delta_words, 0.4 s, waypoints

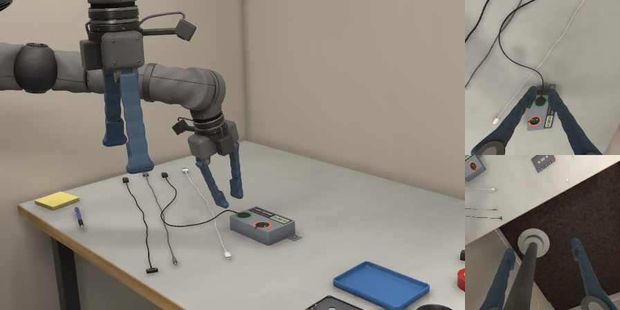R -155 246 833, 0 100 0, 39 0 -92, 124. L -28 490 1282, 18 97 16, 74 -24 62, 26. Camera 557, -1 30 96, 100 4 0

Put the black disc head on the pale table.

R right 0 L right 6 down 33 away 6 ccw 1
